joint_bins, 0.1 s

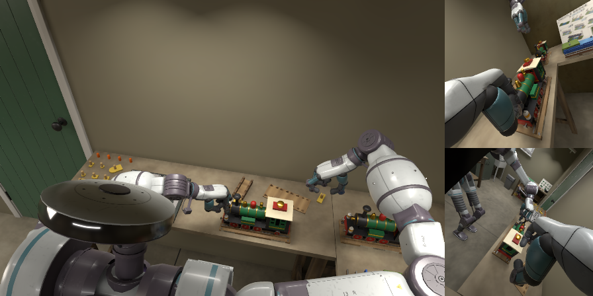R joints 146 78 -113 91 133 -89 -80, 602 -496 275, 1 0 -100, -8 100 0, 21, tips 24 29 133, 25 86 135, 9 55 93. L joints 87 36 -73 127 43 -52 38, 572 -135 116, 11 -32 -94, -55 77 -33, 0, tips 30 -55 100, 26 -60 154, 8 -54 93. Torso joints 443. Base. Camera -211 -284 1115, 75 15 -64, 21 -98 1

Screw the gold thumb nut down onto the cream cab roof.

124 120 130 128 129 119 112 44 128 131 128 128 128 128 128 128 128 128 128 128 128 128 128 128 0 128 128 128 128 128 128 128 128 128 128 128 128 128
